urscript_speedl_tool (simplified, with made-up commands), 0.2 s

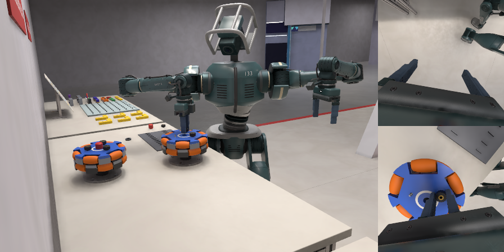R -31 359 1305, 0 100 0, 37 0 93, 24. L 532 306 1217, 0 100 0, -19 0 98, 110. Base. Camera 480, -1 26 97, 100 4 0

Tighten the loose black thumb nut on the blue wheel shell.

right: speedl(in_tool([0.000, 0.000, 0.000, -0.01, 0.00, 2.07]), a=5)
right: rq_move(254)
left: speedl(in_tool([0.000, 0.000, 0.000, 0.00, 0.00, 0.00]), a=5)
left: rq_move(0)
set_base([0.000, 0.000, 0.00])
